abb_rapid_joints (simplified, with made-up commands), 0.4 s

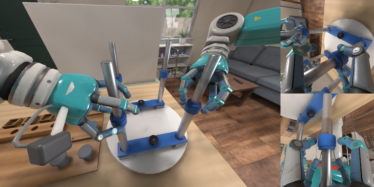R joints 54 58 -66 102 -56 79 41, 321 -174 1010, -56 50 -66, -82 -23 52, 64, tips 0 -39 123, 39 0 123, 0 39 123, -39 0 123. L joints 87 45 -111 132 6 -28 126, 318 7 1010, 19 -74 -65, -81 26 -53, 64, tips 0 39 123, 39 0 123, 0 -39 123, -39 0 124. Torso joints 561. Base. Head -8 36. Camera 163 -12 1171, 80 -11 -59, -14 -99 0
T_ROB_R: MoveAbsJ [54.4,57.6,-65.9,101.8,-56.5,79.0,40.8], v10, fine, tool0;
T_ROB_R: g_MoveTo 64.5;
T_ROB_R: Set_thumb [0.0,-39.2,123.2];
T_ROB_R: Set_index [38.9,0.0,123.2];
T_ROB_R: Set_middle [0.0,38.6,123.1];
T_ROB_R: Set_ring [-38.5,0.0,122.8];
T_ROB_L: MoveAbsJ [86.8,45.1,-110.7,131.5,6.3,-28.3,126.0], v10, fine, tool0;
T_ROB_L: g_MoveTo 64.3;
T_ROB_L: Set_thumb [0.0,38.8,123.2];
T_ROB_L: Set_index [38.7,0.0,123.0];
T_ROB_L: Set_middle [0.0,-38.8,123.0];
T_ROB_L: Set_ring [-39.3,0.0,123.7];
Set_torso [560.8];
Set_base [0.0,0.0,0.0];
Set_head [-7.9,36.0];

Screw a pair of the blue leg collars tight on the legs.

T_ROB_R: MoveAbsJ [60.8,47.9,-69.5,92.9,-58.8,95.7,27.2], v100, fine, tool0;
T_ROB_R: g_MoveTo 64.3;
T_ROB_R: Set_thumb [0.0,-39.4,123.2];
T_ROB_R: Set_index [39.3,0.0,123.1];
T_ROB_R: Set_middle [0.0,38.3,123.2];
T_ROB_R: Set_ring [-38.8,0.0,122.8];
T_ROB_L: MoveAbsJ [77.7,37.8,-103.3,137.7,7.1,-64.0,137.9], v100, fine, tool0;
T_ROB_L: g_MoveTo 64.2;
T_ROB_L: Set_thumb [0.0,38.7,123.2];
T_ROB_L: Set_index [38.8,0.0,122.9];
T_ROB_L: Set_middle [0.0,-38.6,123.1];
Set_torso [561.8];
